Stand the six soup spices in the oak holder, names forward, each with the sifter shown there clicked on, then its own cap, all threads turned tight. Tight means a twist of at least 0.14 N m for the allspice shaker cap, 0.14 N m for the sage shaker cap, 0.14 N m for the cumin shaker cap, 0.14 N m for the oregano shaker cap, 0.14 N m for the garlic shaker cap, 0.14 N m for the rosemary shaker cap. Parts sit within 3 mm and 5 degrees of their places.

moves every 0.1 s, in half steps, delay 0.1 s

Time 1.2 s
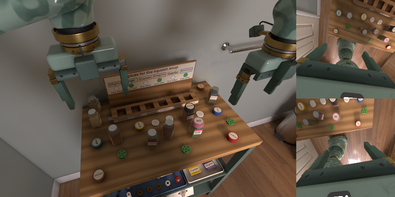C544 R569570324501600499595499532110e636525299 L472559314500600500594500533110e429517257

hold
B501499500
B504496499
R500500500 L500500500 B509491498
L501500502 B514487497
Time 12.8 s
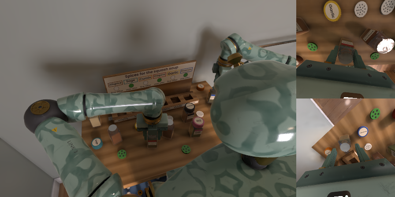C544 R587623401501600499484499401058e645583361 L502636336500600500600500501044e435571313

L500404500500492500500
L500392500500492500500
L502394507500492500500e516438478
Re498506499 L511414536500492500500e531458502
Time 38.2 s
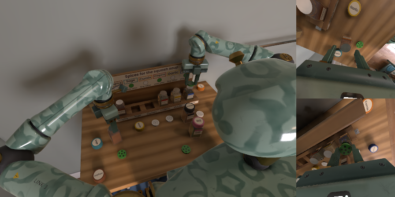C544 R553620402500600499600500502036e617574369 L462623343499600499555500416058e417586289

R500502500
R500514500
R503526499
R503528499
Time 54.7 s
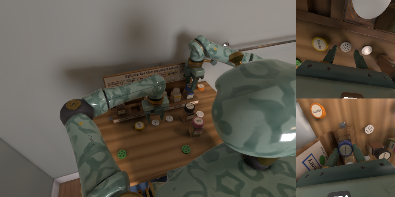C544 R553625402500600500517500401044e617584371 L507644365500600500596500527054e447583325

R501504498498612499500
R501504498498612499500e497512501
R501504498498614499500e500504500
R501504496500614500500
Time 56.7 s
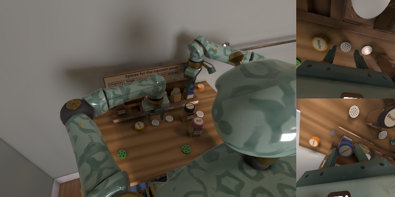C544 R554626402500600499451499413053e618581370 L507644365500600500596500527054e447583325

R500498500502386501500
R501498498500384500500
R501498498500384500500
R501498498500384500500
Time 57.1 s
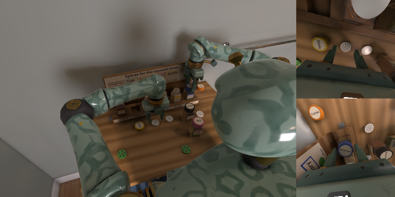C544 R554626402500600499532499405053e618578370 L507644365500600500596500527054e447584325

R501500498500384500500
R500498500500384500500
R501498498500386500500
R501498498500392500500
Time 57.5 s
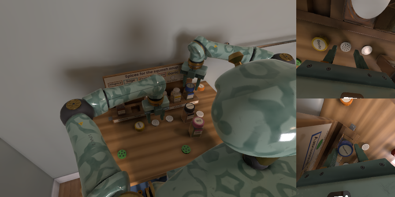C544 R554626402500600499592499460053e618574369 L507644365500600500596500527054e447584325

R501500498500430500500
hold
hold
hold
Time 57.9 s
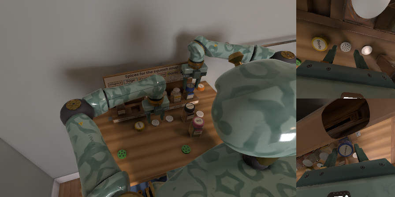C544 R554626402500600499599500511053e618572369 L507644365500600500596500527054e447584325

R501498498500500500486
hold
hold
hold
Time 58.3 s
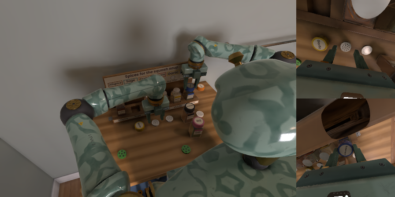C544 R554626402500600499599500511045e618572369 L507644365500600500596500527054e447584325

R500498500500524500500
R500498500500568500490
R501498498500602500500e501520504
R501498498500612500500
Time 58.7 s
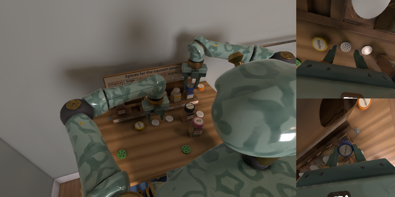C544 R553626402500600499598500479045e618572369 L507644365500600500596500527054e447584325

R503500499498614499500
R503500499498614499500
R501500498501614498500
R501500498501612498500
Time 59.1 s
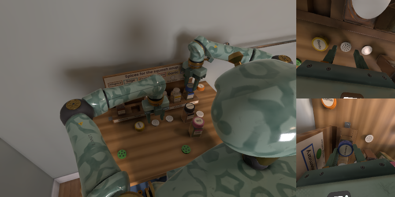C544 R554626402500600499552499414045e618576370 L507644365500600500596500527054e447584325

R501498498499612497500
R501498498498614499500
R501498496500614500500e501526503
R501498496500614500500
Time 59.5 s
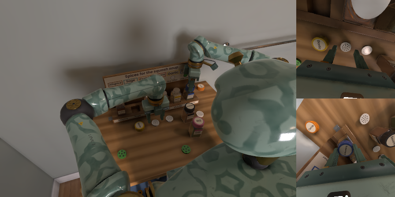C544 R553626402500600499473499404045e618579370 L507644365500600500596500527054e447584325

R501500496498614499500
R501500498499614497500
R501500498499612497500
R501500498498612499500
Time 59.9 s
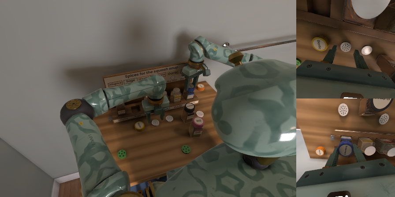C544 R554626402500600499411500454045e618584371 L507644365500600500596500527054e447583325

R501498498500596500500
R501498496500566500500
R501498496501536498510
R501498498498514499508
